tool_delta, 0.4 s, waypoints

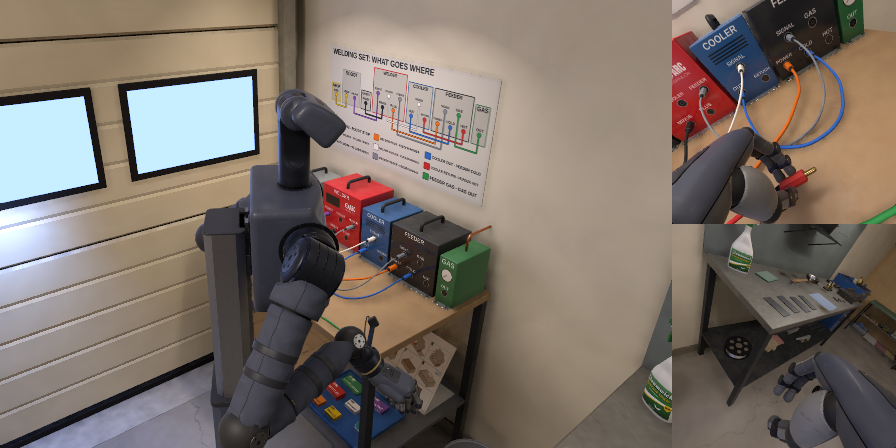R 184 954 978, 14 98 12, 92 -9 -38, 23, tips 15 28 124, 24 66 126, 6 66 125, -10 41 66, -22 39 60. L -74 1057 1702, 13 98 -12, -78 2 -63, 10, tips 15 -34 124, 24 -59 126, 6 -59 125, -10 -41 57, -22 -41 52. Base. Camera 1938, 1 44 90, 100 -3 0

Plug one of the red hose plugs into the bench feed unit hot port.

R500500500500500500501t500500500i500500500m500500500r500500499l500500500 L558436459497500476490t502481493i498510496m500509496r499498498l500500500 B500500500
